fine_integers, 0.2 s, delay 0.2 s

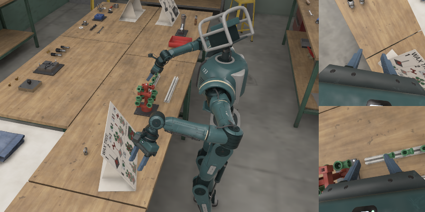R 511 -318 161, 52 -2 -85, -6 -100 -1, 69. L 342 644 335, 34 37 -86, 75 -66 1, 54. Base. Camera 79 1483 1283, 16 -79 -60, -98 -20 1
51115,-31798,16137,30162,-892,8442,6877,34152,64427,33547,-25939,-11710,-7054,5435,0,0,0

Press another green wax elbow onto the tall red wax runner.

51307,-38333,9028,30024,-1008,8755,6877,34164,64427,33532,-25933,-11709,-7050,5435,-4,-20,2
